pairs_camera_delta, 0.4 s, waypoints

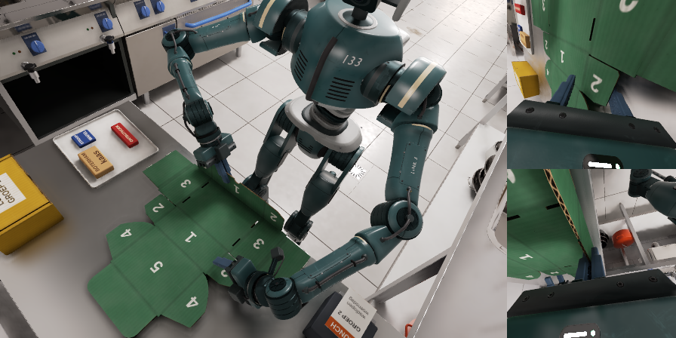R -76 26 890, 32 83 47, 66 -55 52, 3. L -71 257 761, -62 1 78, 44 83 33, 59. Base. Camera 806, 13 -59 -79

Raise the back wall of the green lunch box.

R: position x=+6 y=+10 z=+4 rotation rx=+4.2 ry=-2.7 rz=+2.9 grip=-2 | L: position x=-3 y=+1 z=+4 grip=-58 | base forward=+0 left=+0 turn_left=+0.0
